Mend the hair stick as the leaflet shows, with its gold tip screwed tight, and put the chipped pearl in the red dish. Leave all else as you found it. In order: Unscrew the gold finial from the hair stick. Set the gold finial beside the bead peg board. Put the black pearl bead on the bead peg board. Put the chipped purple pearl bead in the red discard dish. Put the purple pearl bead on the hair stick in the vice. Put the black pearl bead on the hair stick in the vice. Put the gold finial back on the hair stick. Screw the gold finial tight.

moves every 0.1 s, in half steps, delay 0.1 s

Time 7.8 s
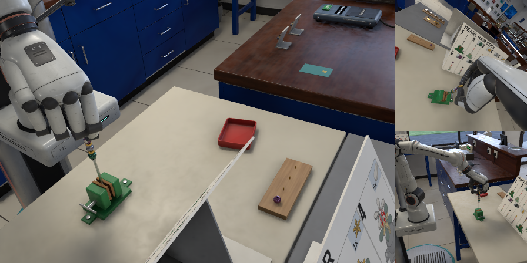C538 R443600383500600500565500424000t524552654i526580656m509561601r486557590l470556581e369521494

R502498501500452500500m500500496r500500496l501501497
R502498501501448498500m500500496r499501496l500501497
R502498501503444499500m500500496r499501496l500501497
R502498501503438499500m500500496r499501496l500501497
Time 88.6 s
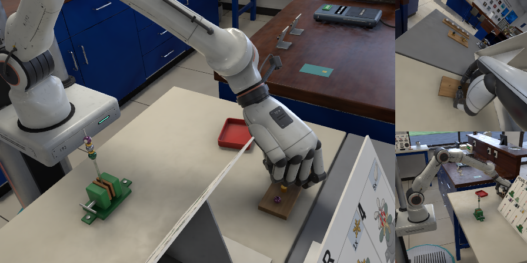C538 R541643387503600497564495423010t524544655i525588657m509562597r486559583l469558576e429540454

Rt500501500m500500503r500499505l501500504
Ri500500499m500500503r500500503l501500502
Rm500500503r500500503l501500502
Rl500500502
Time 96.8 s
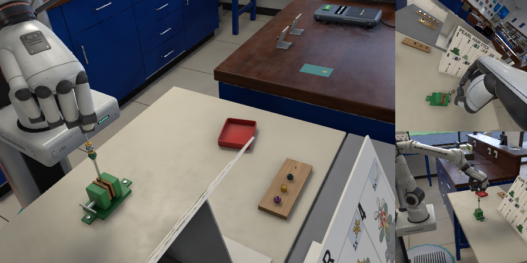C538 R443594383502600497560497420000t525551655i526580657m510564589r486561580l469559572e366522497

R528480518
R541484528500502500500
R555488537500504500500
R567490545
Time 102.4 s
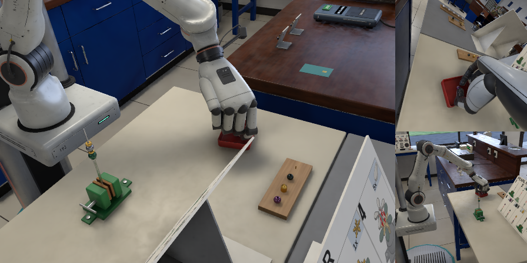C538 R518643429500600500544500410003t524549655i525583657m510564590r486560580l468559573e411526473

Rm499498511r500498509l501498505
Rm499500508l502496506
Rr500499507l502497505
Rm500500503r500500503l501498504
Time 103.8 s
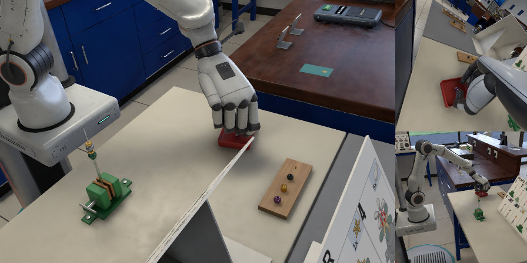C538 R518638429500600499548499412009t524545655i525589657m509562605r486558594l470556585e407525474

R507456466500494500500
R511458447500494500500
R517466428
R520474414499496497500
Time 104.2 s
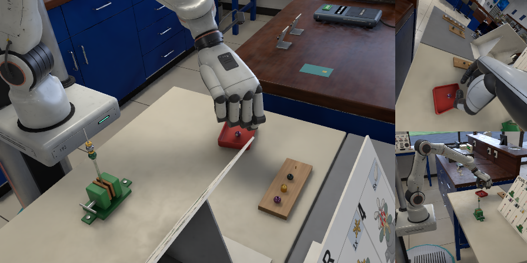C538 R520629420500600499552499415010t524544655i525589656m509562605r486558594l470556585e407525471

R523484404499494497500
R522490400499494497500
R523498398499494497500
R522502400497494497500
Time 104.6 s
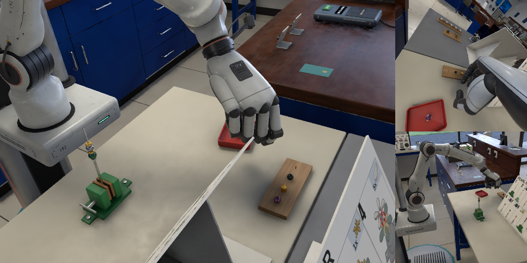C538 R524627402500600499555499417010t524544655i525589656m509562605r486558594l470556585e412528465

R524508401497494497500
R521514410497496497500
R517524423497496497500
R514532439497494497500
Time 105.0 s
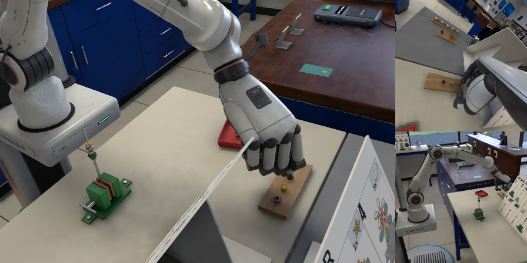C538 R529629381501600499559499419010t524544655i525589656m509562605r486558594l470556585e420534455

R507536465497494497500
R503536484497494497500
R499528496497494497500
R498516499497496497500
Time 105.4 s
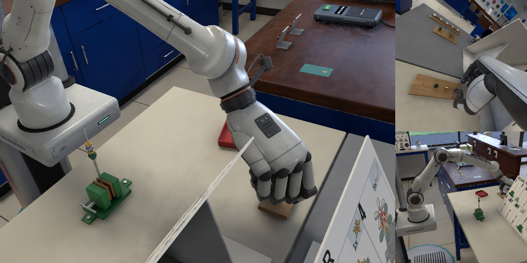C538 R532636372501600498563497422010t524544655i525589656m509562605r486558594l470556585e424539450

R497506501499498497500
hold
hold
hold
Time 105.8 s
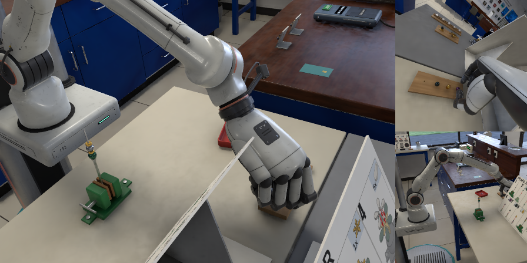C538 R532639372503600497564496424010t524544655i525589656m509562605r486558594l470556585e424539449

hold
R497502501
R497506501
R497510501
R498510499
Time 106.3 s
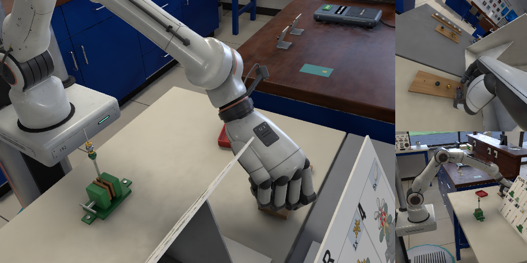C538 R532640372503600497564496423010t524544655i525589656m509562605r486558594l470556585e424539449

R498512499
R497508501
R497504501
hold
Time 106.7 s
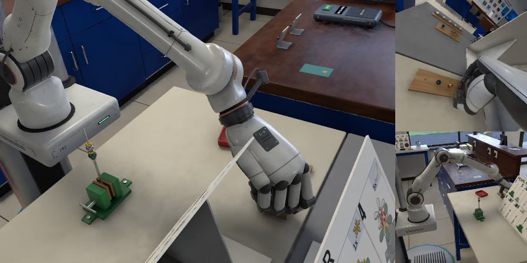C538 R532643372503600497564496424010t524544655i525589656m509562605r486558594l470556585e425540449

hold
Rt500503499i500498500
Rt500505499i500495500
Rt500505500
Ri500495500
Rt500502500i501495500
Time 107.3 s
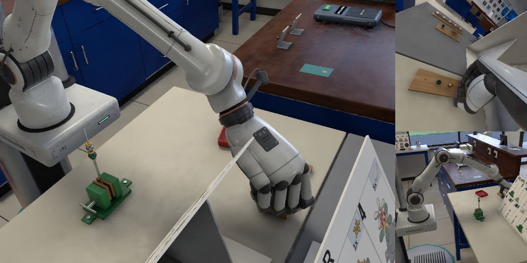C538 R532643372503600497564496423004t524549654i525586657m509562605r486558594l470556585e425540449

Rt500502500i501495500
Rt500503500i501495500
Rt500499500i500499500
Rt500501499i500498499m500500499r500500499
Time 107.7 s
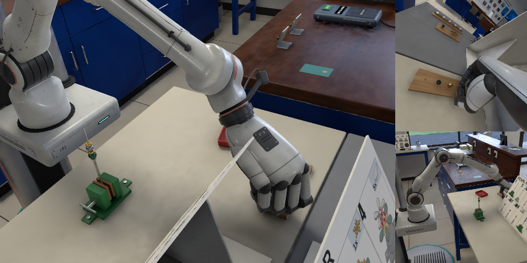C538 R532643372503600497564496423000t524551655i526581657m509562605r486558594l470556585e425540449

Rt500503498i500497498m500500496r500500496l500500497
Rm500499495l501500496
Rt500504498i500496498m500500495r500500496
Rt501504499m500500496r500500496l501501496
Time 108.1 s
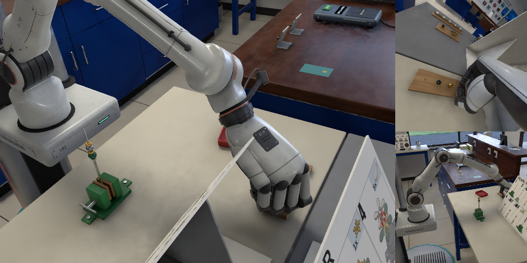C538 R532643372503600497564496423000t524551654i526580656m509561601r486557590l470556581e425540449

Rm500501496r500501496
Rm500501496r500501496l500501497
Rt501505498i501495498m500501496r500501497l500501497
R497494501t501506498m500500496r500501496l500501497
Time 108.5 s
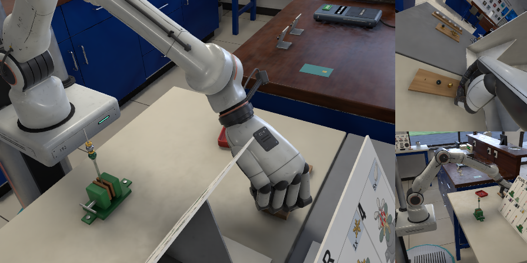C538 R532643372503600497564496423000t525551655i526580656m509562596r486558586l470557577e425540449

R497486501t501506497i501494497m500500496l500501497
R498478499m500501496r499501497l500501497
R498472499
R497464501t500505498i501495498m500501498r499502498l500501498
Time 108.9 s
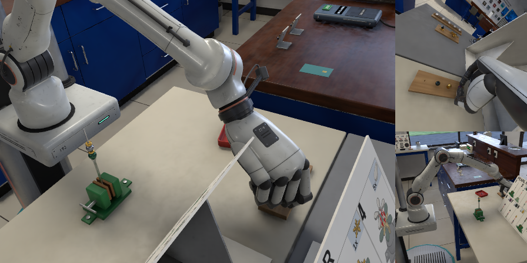C538 R532640372503600497564496423000t525551655i526580657m509563591r486559582l469559574e424539449

R495454503t500504499i501496499
R486442510t500503499i501497499m500499502r500501501l501500501
R477432518m500499504r500499502l501499503
R465424529m500499504r500499503
